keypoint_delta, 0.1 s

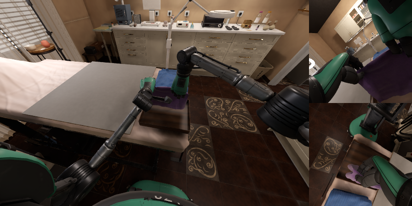R 155 382 442, 25 79 57, -31 62 -72, 5, tips 19 38 124, 21 59 125, 4 57 124, -12 54 122, -27 55 109. L -16 380 478, 6 79 61, -8 62 -78, 5, tips 14 -40 123, 22 -60 126, 4 -60 126, -13 -55 122, -28 -55 109. Base. Head 10 42. Camera 1342, -1 73 69, 100 1 0

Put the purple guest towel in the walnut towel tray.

R502513505498501499502495507t498518493i499489496m500496498r500499500l500500500 L501515505500494507500499499t503484494i498511497m501507497r500501499l500499500 B500500500
